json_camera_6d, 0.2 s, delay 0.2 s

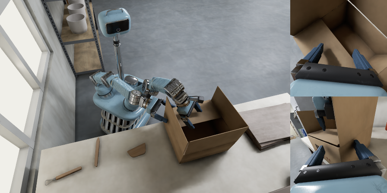R 134 94 912, 86 39 -31, -50 65 -57, 94. L 256 111 844, 58 65 49, -51 76 -41, 94. Camera 860, 0 -64 -77
{"right": {"position": [0.134, 0.094, 0.912], "rotation": [0.018, -0.647, -0.763, -0.503, 0.653, -0.566], "gripper": 0.094}, "left": {"position": [0.256, 0.111, 0.844], "rotation": [0.640, 0.010, -0.768, -0.506, 0.758, -0.412], "gripper": 0.094}}

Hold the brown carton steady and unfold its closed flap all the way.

{"right": {"position": [0.134, 0.094, 0.912], "rotation": [0.018, -0.647, -0.763, -0.503, 0.653, -0.566], "gripper": 0.094}, "left": {"position": [0.249, 0.098, 0.852], "rotation": [0.707, -0.060, -0.705, -0.405, 0.783, -0.472], "gripper": 0.090}}
